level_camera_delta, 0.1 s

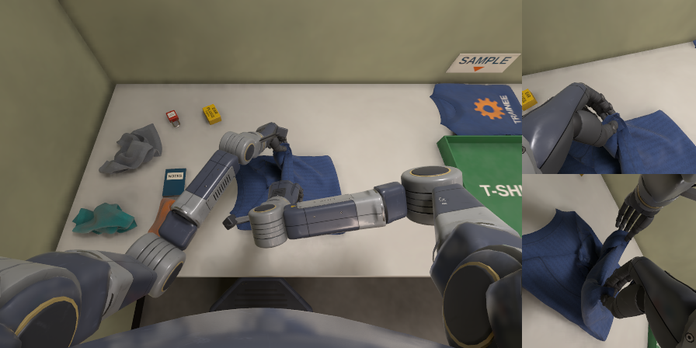R 70 674 255, 35 94 0, 0 0 100, 2, tips 16 42 123, 21 60 126, 4 58 125, -12 52 122, -28 54 109. L 69 673 452, 55 84 0, 0 0 -100, 5, tips 17 -40 122, 21 -61 125, 5 -59 125, -13 -56 122, -28 -57 109. Base. Head 0 62. Camera 821, 0 88 47, 100 0 0

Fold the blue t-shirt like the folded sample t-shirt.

R481520501500500495498t502520491i500485495m501493497r500500500l500500500 L482521500500500497496t500482492i499514495m500506497r500501500l500500500 B500500500
